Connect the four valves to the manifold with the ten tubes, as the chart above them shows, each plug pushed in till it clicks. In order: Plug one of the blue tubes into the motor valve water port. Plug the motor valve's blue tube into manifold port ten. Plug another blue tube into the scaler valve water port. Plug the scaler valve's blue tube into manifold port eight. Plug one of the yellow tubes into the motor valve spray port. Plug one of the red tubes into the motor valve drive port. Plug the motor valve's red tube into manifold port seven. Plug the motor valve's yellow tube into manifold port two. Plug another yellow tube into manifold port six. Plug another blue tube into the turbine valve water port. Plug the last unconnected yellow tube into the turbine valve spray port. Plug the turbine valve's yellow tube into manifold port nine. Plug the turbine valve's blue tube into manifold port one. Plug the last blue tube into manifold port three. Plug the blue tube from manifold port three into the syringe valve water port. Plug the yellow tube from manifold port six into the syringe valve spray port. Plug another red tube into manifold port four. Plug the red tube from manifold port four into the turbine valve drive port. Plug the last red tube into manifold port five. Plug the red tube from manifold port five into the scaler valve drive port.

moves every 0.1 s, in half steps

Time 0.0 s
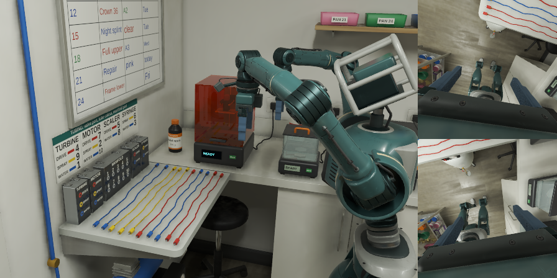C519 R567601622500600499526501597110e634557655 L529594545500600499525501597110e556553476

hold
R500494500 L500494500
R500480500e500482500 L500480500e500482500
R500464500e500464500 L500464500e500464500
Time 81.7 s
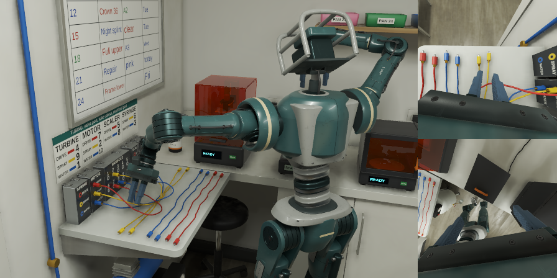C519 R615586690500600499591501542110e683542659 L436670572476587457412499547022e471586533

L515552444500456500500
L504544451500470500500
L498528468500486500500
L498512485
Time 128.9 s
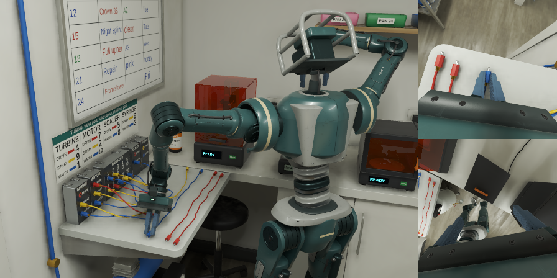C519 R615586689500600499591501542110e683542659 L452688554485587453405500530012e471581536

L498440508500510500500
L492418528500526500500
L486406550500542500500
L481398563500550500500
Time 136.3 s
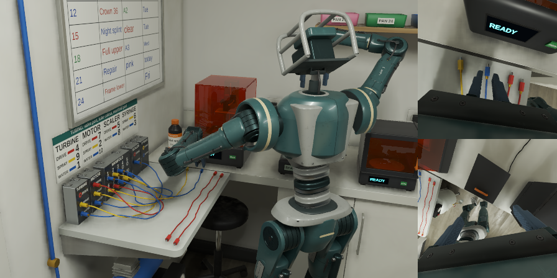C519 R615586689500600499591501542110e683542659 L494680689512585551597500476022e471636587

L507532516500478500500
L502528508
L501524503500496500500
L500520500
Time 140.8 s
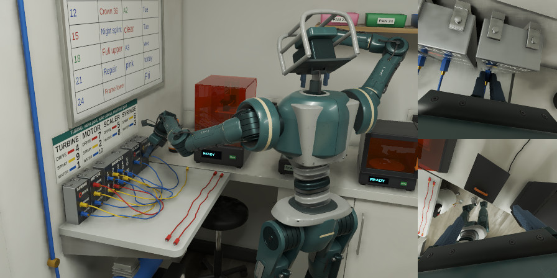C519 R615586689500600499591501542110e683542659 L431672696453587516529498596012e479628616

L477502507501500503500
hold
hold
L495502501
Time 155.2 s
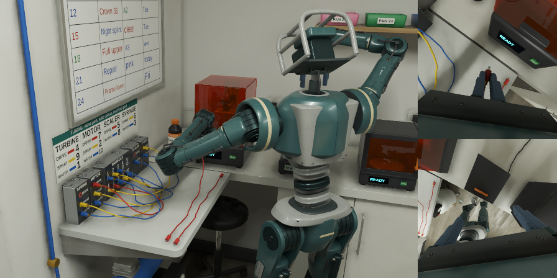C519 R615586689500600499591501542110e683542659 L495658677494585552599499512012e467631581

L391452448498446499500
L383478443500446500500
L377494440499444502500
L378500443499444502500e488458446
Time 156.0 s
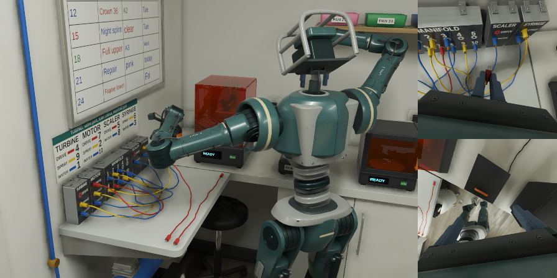C519 R615586689500600499591501542110e683542659 L443652652459586530557498582012e463617561

L403544463499454502500
L414550469500458500500
L435554484500472500500
L457550497
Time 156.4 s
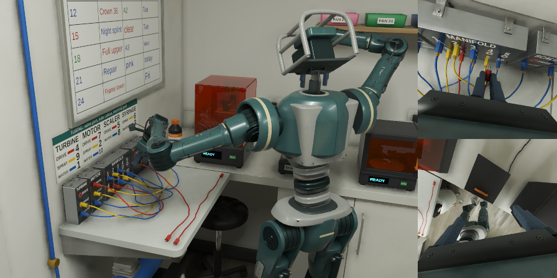C519 R615586689500600499591501542110e683542659 L425662646452586517530498595012e464620562

L477530507500498500500
L487510506
hold
hold
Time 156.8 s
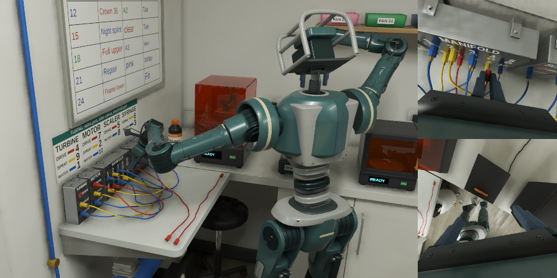C519 R615586690500600499591501542110e683542659 L421666647452586516529498596012e464622564

hold
hold
L491500504499500502500
L481500507
L479500508
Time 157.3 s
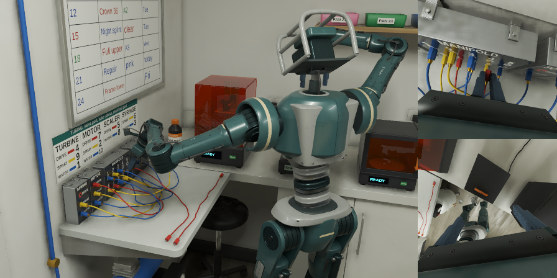C519 R615586689500600499591501542110e683542659 L419666647451586516529499596012e464623565

L480500506
L481500505
L482500506
L479500508
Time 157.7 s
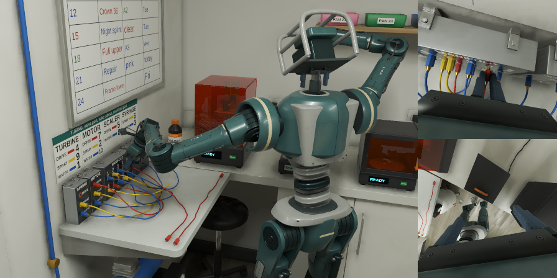C519 R615586689500600499591501542110e683542659 L416666648452586516529499596012e464624568

L476500509
L477500507
hold
hold
hold
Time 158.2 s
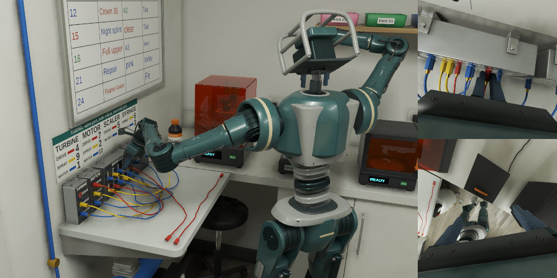C519 R615586689499600499591501542110e683542659 L415666649452587515529499596012e464624569

L493500503
L503500499
L504500500
L504500500
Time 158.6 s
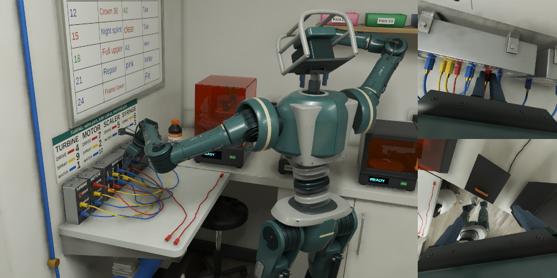C519 R614586690500600499591501542110e683542659 L415666649451586516529499596012e464624568

hold
hold
L504500500501502498510
hold
L504500500500500500500
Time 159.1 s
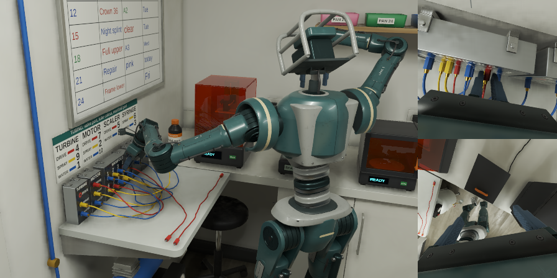C519 R615586690500600499591501542110e683542659 L415667649451586517530498595017e464624567

hold
L503498499
L517478491500498500500
L537460478500494500500
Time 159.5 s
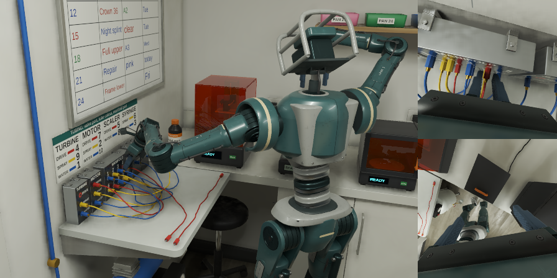C519 R614586690500600499591501542110e683542659 L417665648451586516529499596022e464623567

L554460449500478500500
L563474419500462500500e496456444
L568486399499452497500e497440435
L569494390499448497500
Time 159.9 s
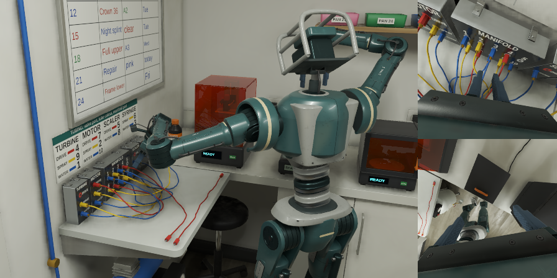C519 R615586689500600499591501542110e683542659 L430659633449586505506498600022e463614555

L567500386500448500500
L562502383500450500500
L557506383498450499500
L557510383499448497500
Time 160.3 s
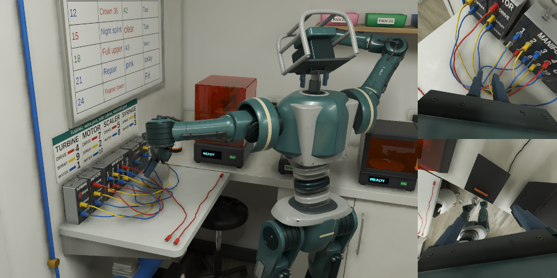C519 R615586689500600499591501542110e683542659 L443659609451586487471498596022e465591544

L556512380499448497500
L555512382499448497500
L556516384501448498500
L557520387501450498500
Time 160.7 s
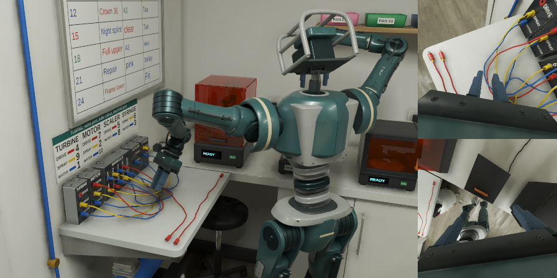C519 R615586690500600499591501542110e683542659 L453662588459587472441499581022e471570540

L556528396498452499500
L556536408498456499500
L547538426500462500500
L540534442500470500500
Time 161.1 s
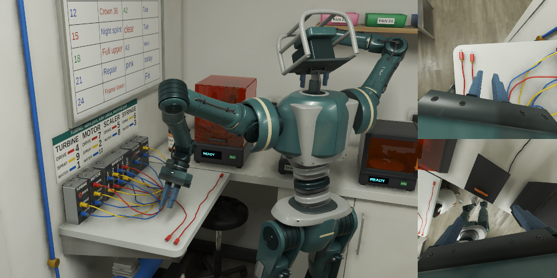C519 R615586689500600499591501542110e683542659 L466669565472587459416499555022e475565539

L534530448498474499500e504518479
L523534451499478497500e509532459
L506536452501482498500e513532456
L498530461500490500500e507522476
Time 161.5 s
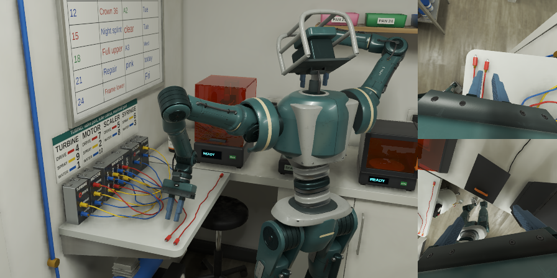C519 R615586689500600499591501542110e683542659 L471677555480587455408500540022e476570533

L496516479
hold
L501500498
hold
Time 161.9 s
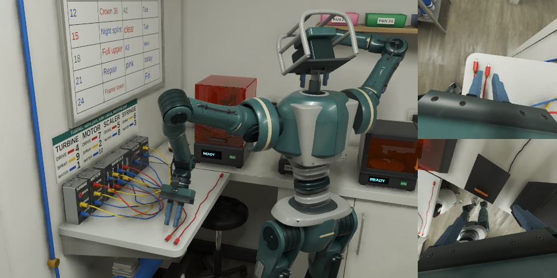C519 R615586690500600499591501542110e683542659 L470679552480587455408499539022e477571532

L500500500
hold
L495516492500498500500e498512496
L490536482500496500500e495528490
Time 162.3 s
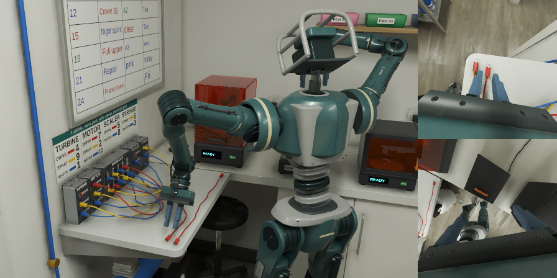C519 R615586690500600499591501542110e683542659 L470681551481587455408500538022e476571531

L490546482e493540489
L493540489500498500500e495540490
L498530496e496532491
L500518500e498520492
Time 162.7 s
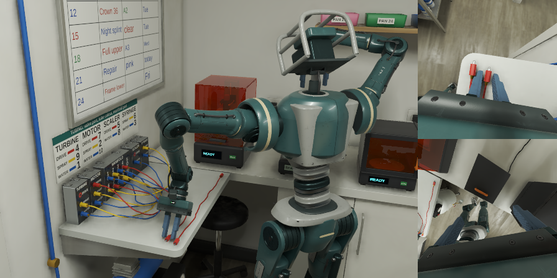C519 R615586689500600499591501542110e683543659 L469688549482587454407500537022e475579529

L500510500e499510495
hold
hold
hold
L500502500
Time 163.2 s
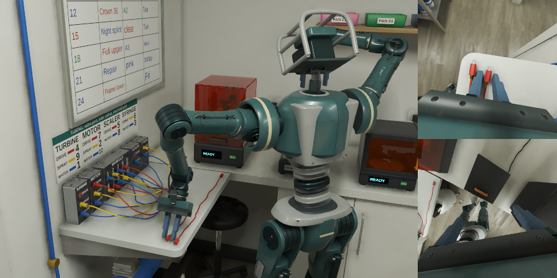C519 R615586690500600499591501542110e683542659 L469689549481587454407499537022e475581529

L500500500501500498478
hold
hold
hold
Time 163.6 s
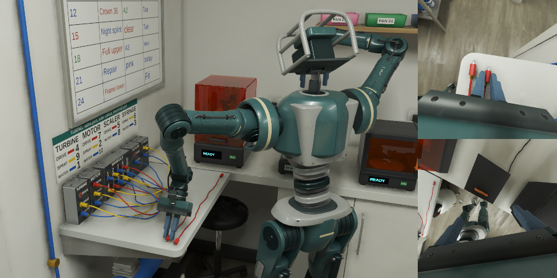C519 R615586690500600499591501542110e683542659 L468689549482587455407500537012e475581528

hold
hold
L500494500
L499470502500506500500
L493442503500514500500
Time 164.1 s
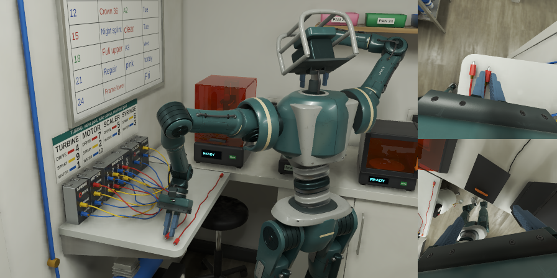C519 R614586690500600499591501542110e683542659 L468685549480587455408500540012e477579527

L476418509500530500500
L458408515500544500500
L449404518500554500500
L443408521499556502500
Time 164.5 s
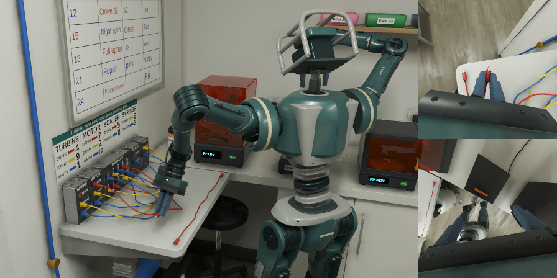C519 R615586689500600499591500542110e683542659 L459665552466587464426499567012e489565521

L429416525499556502500
L417434529500556500500
L403460533500556500500
L396482537500556500500
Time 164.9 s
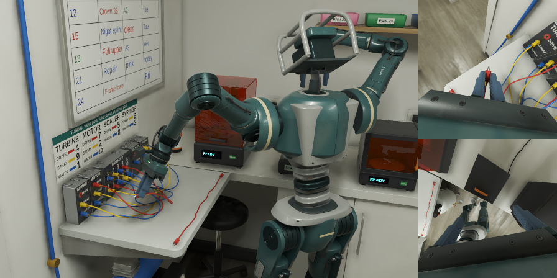C519 R615586690500600499591501542110e683542659 L444653558455587478454499589012e497556520

L391496537500558500500
L391502537501558503500
L393506538501556503500e463526515
L396512537500556500500e456532518
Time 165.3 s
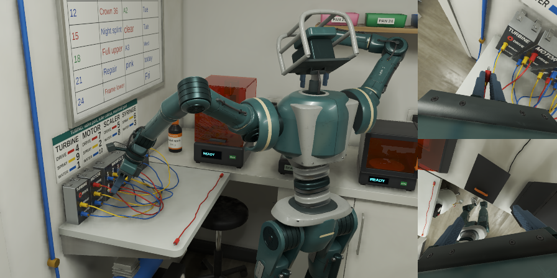C519 R615586689500600499591501542110e683542659 L418653567449586501499499600012e490560523

L399520535500554500500
L409530531502550501500
L430540523500534500500
L456546515499516502500
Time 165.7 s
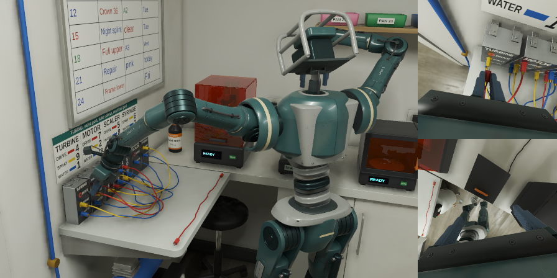C519 R615586689500600499591501542110e683542659 L402658572451586515528499596012e480569528

L476534509
L486516503
hold
L499500502
hold
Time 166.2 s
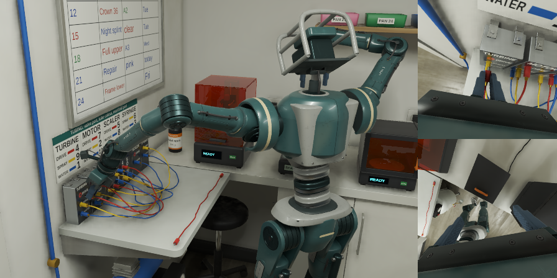C519 R615586689500600499591501542110e683542659 L398663573451585516530499596012e477573529

hold
L489502503501500498500
L478502505
L474500508
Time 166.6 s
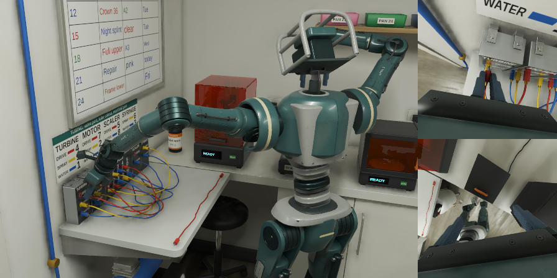C519 R615586689500600499591501542110e683542659 L396663574451586516530498596012e476575530

L477500507
L482500506
L482502506
L477502507
